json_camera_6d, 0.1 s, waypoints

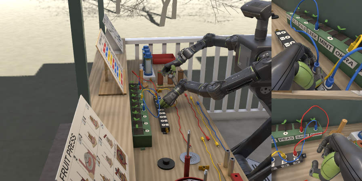R 220 -90 2041, -24 97 -1, -84 -21 50, 12, tips 18 28 107, 17 66 108, 7 43 74, -10 40 66, -21 40 60. L 143 97 1898, -67 58 47, 35 -31 89, 3, tips 21 -34 106, 18 -58 108, 7 -45 62, -10 -44 56, -22 -42 51. Base. Camera 886, -2 -92 -40
{"right": {"position": [0.220, -0.090, 2.041], "rotation": [-0.483, -0.124, -0.867, -0.842, -0.205, 0.499], "gripper": 0.012, "thumb": [0.018, 0.028, 0.107], "index": [0.017, 0.066, 0.108], "middle": [0.007, 0.043, 0.074], "ring": [-0.010, 0.040, 0.066], "little": [-0.021, 0.040, 0.060]}, "left": {"position": [0.143, 0.097, 1.898], "rotation": [-0.659, -0.753, -0.008, 0.346, -0.311, 0.885], "gripper": 0.003, "thumb": [0.021, -0.034, 0.106], "index": [0.018, -0.058, 0.108], "middle": [0.007, -0.045, 0.062], "ring": [-0.010, -0.044, 0.056], "little": [-0.022, -0.042, 0.051]}, "base": [0.000, 0.000, 0.000]}

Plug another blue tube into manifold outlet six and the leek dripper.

{"right": {"position": [0.218, -0.090, 2.042], "rotation": [-0.484, -0.124, -0.866, -0.842, -0.204, 0.500], "gripper": 0.012, "thumb": [0.018, 0.027, 0.106], "index": [0.017, 0.066, 0.108], "middle": [0.007, 0.044, 0.073], "ring": [-0.010, 0.039, 0.065], "little": [-0.022, 0.040, 0.059]}, "left": {"position": [0.143, 0.101, 1.899], "rotation": [-0.668, -0.744, -0.010, 0.343, -0.320, 0.883], "gripper": 0.000, "thumb": [0.020, -0.057, 0.092], "index": [0.023, -0.037, 0.093], "middle": [0.007, -0.045, 0.062], "ring": [-0.010, -0.044, 0.056], "little": [-0.022, -0.042, 0.051]}, "base": [0.000, 0.000, 0.000]}
